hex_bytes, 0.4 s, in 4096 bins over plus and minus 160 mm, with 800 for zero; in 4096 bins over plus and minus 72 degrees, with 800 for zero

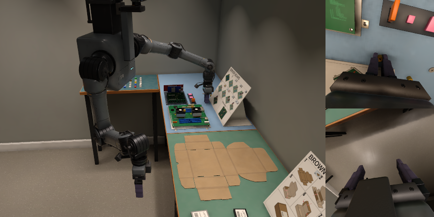R -101 798 881, 0 100 0, -4 0 -100, 94. L 323 882 1891, 0 100 0, -7 0 100, 15. Base. Camera 897, -1 45 90, 100 1 0

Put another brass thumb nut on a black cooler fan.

8008008008008008000008B67616C4800800800E78800800800
